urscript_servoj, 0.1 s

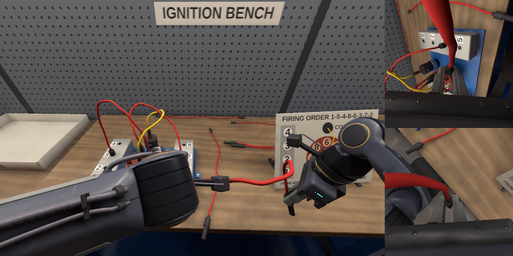R joints 14 -20 11 109 -3 84 -56, 281 -252 1042, 9 23 -97, 79 -61 -7, 13. L joints -18 -2 48 112 -45 78 -24, 309 48 1090, 63 6 -77, -77 13 -62, 14. Torso joints 405. Base. Camera 58 0 1434, 80 1 -60, 1 -100 0
servoj([0.2481, -0.3482, 0.2000, 1.9089, -0.0486, 1.4740, -0.9727]) # right
rq_move(225) # right
servoj([-0.3180, -0.0415, 0.8382, 1.9491, -0.7769, 1.3609, -0.4244]) # left
rq_move(223) # left
set_torso([0.405])
set_base([0.000, 0.000, 0.0000])

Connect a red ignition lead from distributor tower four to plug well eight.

servoj([0.2084, -0.2436, 0.2457, 1.8313, -0.0064, 1.4214, -0.9547]) # right
rq_move(255) # right
servoj([-0.2729, -0.2844, 0.6885, 2.0274, -0.5996, 1.2332, -0.5286]) # left
rq_move(255) # left
set_base([0.000, 0.000, -0.0004])
